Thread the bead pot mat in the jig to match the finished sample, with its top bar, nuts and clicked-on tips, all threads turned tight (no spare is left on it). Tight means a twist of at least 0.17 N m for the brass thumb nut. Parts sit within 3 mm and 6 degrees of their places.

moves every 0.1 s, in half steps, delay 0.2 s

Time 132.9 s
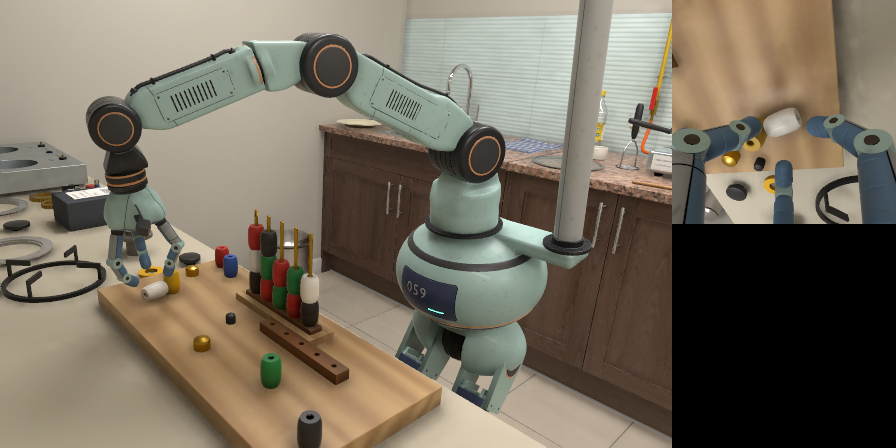C518 R422591454509599513400508504048t500468647i528516647m472516647e492507483

hold
R503516502500504500500
R506532505500506500500
R505536504
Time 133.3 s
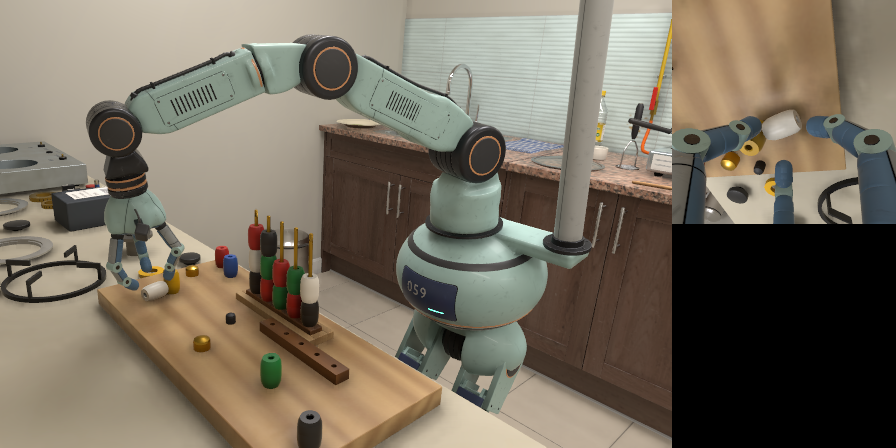C518 R422592454508599513400508506048t500468647i528516647m472516647e492508483

R502530501
R500518500
hold
hold
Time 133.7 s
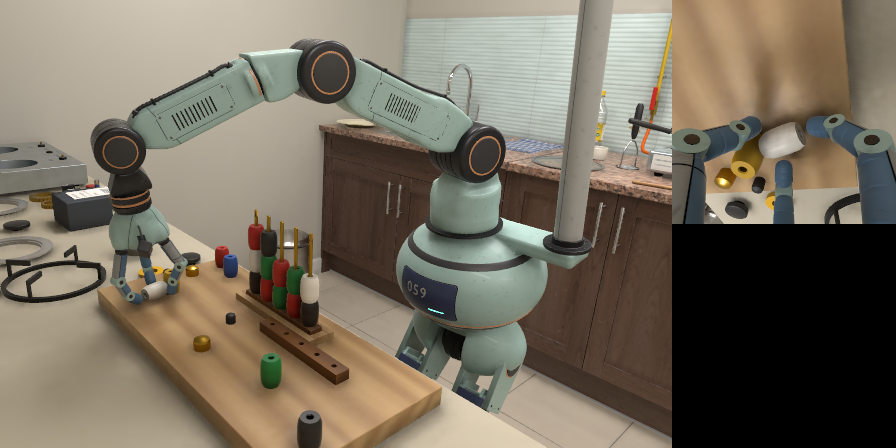C518 R423599455509599513401508508048t500468647i528516647m472516647e491509482

Rt500505500i495497500m505497500
R500502500
Rt500505500m505497500
Rt500505500i495497500m505497500
Rt500505500i495497500m505497500
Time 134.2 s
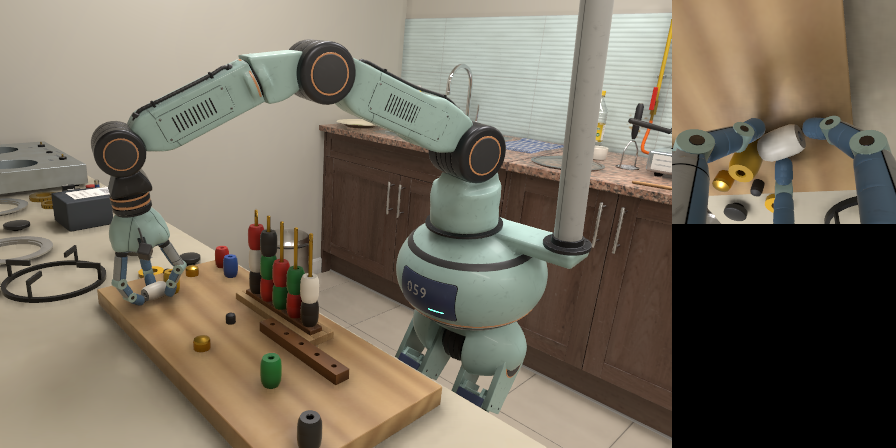C518 R423600455509599513401508508039t500472647i524514647m476514647e491510482

Rt500505500i495497500m505497500
Rt500505500i495497500m505497500
Rt500503499i496498498m505497498
Rt500506497i492495496m509495495
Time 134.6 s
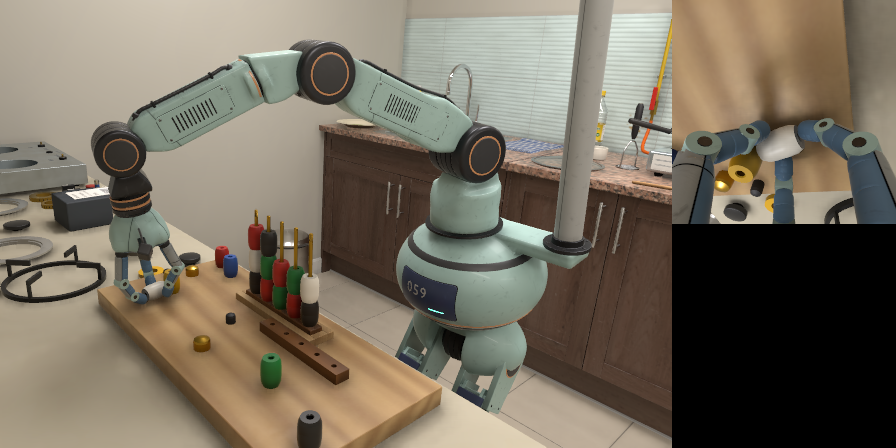C518 R423600455509599513401508508030t500477647i520511647m480511648e491510482

Rt500509496i489494494m512493493
Rt500509496i491495496
Rt500507497i497499499m505493497
R501498498i500501500m504491497
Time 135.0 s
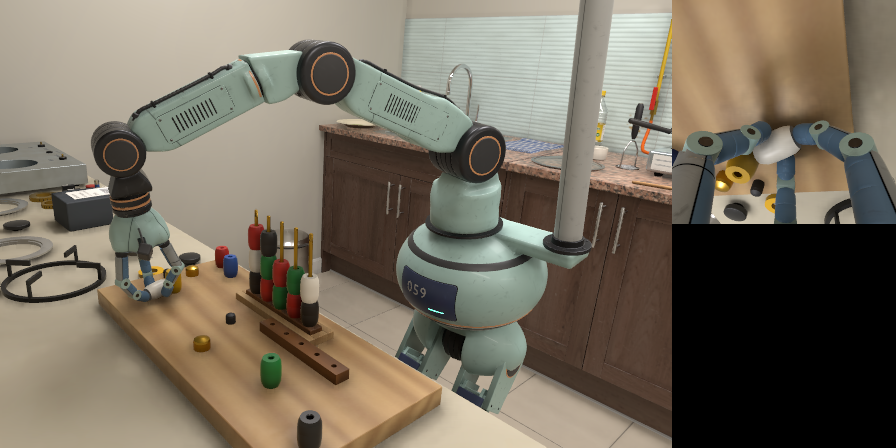C518 R423600455509599513401508508023t500478646i515508645m484512646e491510482

R500488497i501501501m504490497
R496474495t500505498i503502501m502491498
R499450492i501500500m501493498
R503432490498498499500t500505498i500500499
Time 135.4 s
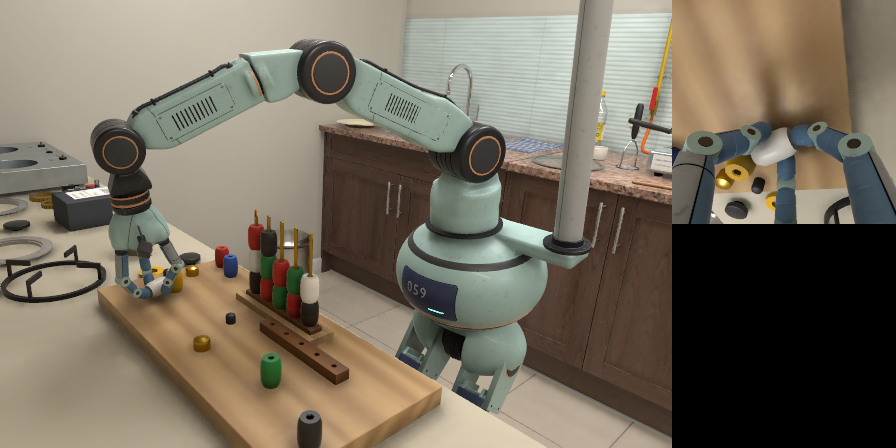C518 R423598455509599513401508508023t500478646i514508645m483512646e491509482

R507444488490494500500
R511466486483488500500t500504498i499500500
R511482488477482498500
R507490490474478498500
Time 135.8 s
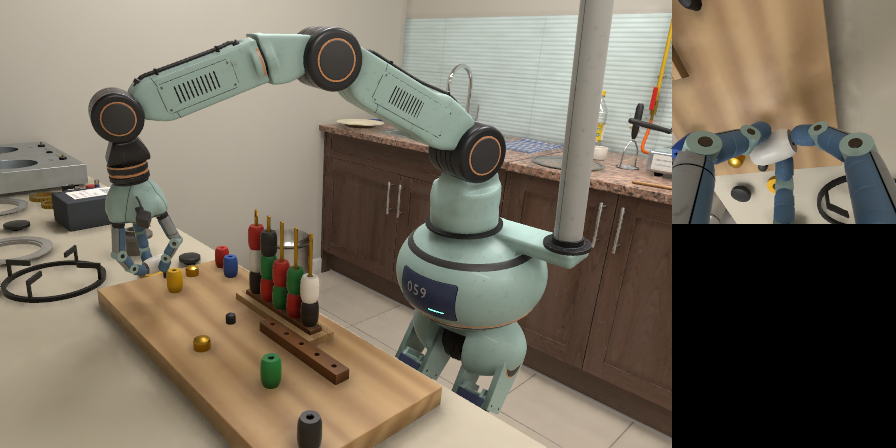C518 R424586452508599509400508504024t500478646i514508644m481511646e494504483

R506494492471478499500
R509496492471480499500
R510496490471480499500t500506498i499499499m505493497
R510498487471478499500t500505498i500499500m504494498
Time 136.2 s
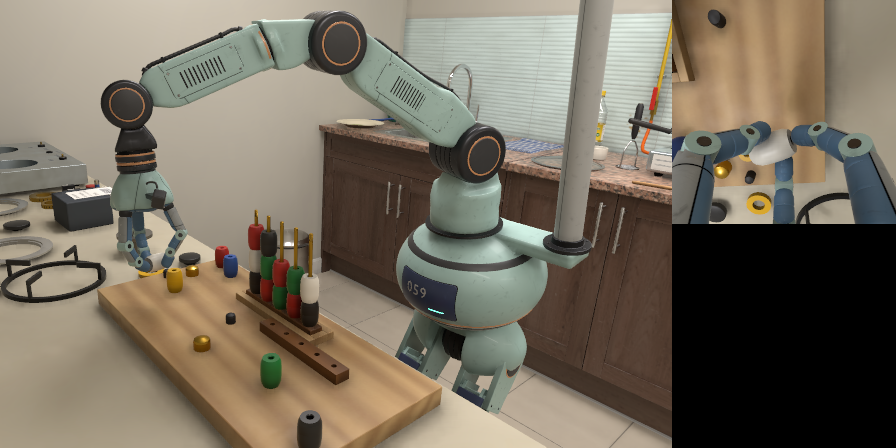C518 R426584449510599490401508486024t500478646i514508644m481511646e496498487

R511498486471478499500
R512498484471478499500
R512498487471478499500i500501500
R512500487471478499500
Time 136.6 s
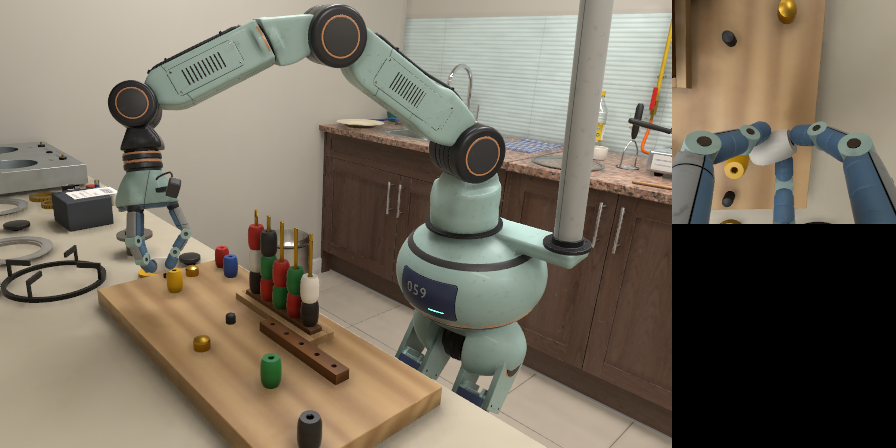C518 R429584446514595472405505469024t500478646i514507644m481511646e496495491

R511498486470478497500
R511498486470478497500
R512500484471478499500t500505498i499499499m505493497
R512500484471478499500t500504499i500499500m504494498
